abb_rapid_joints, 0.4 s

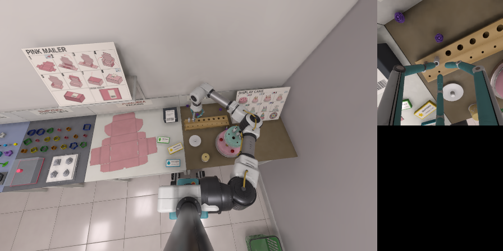R joints 76 28 -80 77 -103 90 9, 583 -74 110, -1 0 -100, -78 -62 1, 28, tips 0 -20 200, 18 10 199, -18 10 199. Torso joints 410. Base. Camera 50 -7 1113, 42 -1 -91, -3 -100 0
MoveAbsJ [75.9,28.4,-80.3,76.9,-103.1,89.8,9.0], vmax, fine, tool0;
g_MoveTo 27.5;
Set_thumb [0.0,-20.0,199.7];
Set_index [17.6,9.8,199.3];
Set_middle [-17.7,10.2,199.5];
Set_torso [410.1];
Set_base [0.0,0.0,0.0];

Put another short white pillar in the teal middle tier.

MoveAbsJ [75.2,27.1,-80.6,75.3,-104.0,88.4,8.7], vmax, fine, tool0;
g_MoveTo 27.7;
Set_thumb [0.0,-20.2,199.7];
Set_index [17.9,9.9,199.4];
Set_middle [-17.3,10.6,199.6];
